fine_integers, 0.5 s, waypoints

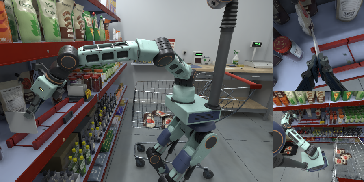R 805 178 1042, 61 -21 -76, -32 -95 1, 3. Base. Camera 546 798 1317, -24 -92 -32, -97 25 2
80515,17829,104186,28083,-4556,10282,289,0,0,0

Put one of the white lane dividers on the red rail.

80895,19312,104093,28070,-4575,10414,0,1,0,0
